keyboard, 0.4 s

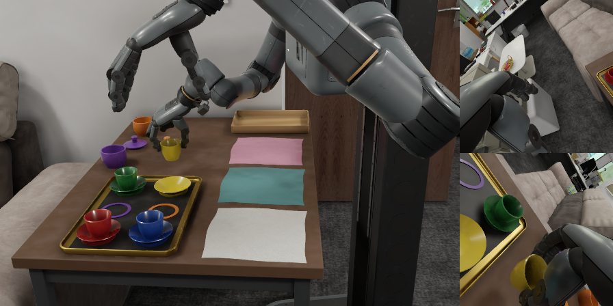R -180 494 1274, -1 96 26, -100 -1 -1, 48, tips 16 12 123, 26 77 125, 6 77 124, -14 43 56. L -103 196 701, 0 100 0, 100 0 9, 96, tips 17 13 122, 29 -106 123, 6 -107 125, -18 -107 121. Base. Camera 584, -2 38 92, 100 4 0

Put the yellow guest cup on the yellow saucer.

R> d7 f1 s78 q6 x15
